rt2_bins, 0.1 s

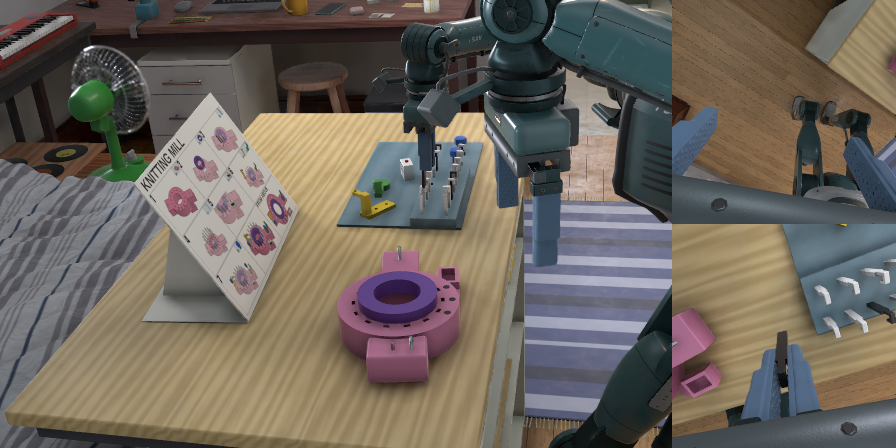R 357 -352 155, 3 -1 -100, -45 -89 0, 8. L 387 331 388, 0 0 -100, 0 -100 0, 110. Base. Camera 608 1077 800, -5 -89 -46, -99 11 -10

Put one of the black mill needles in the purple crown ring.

0 131 147 128 129 128 125 243 128 128 128 128 128 128 0 128 128 128
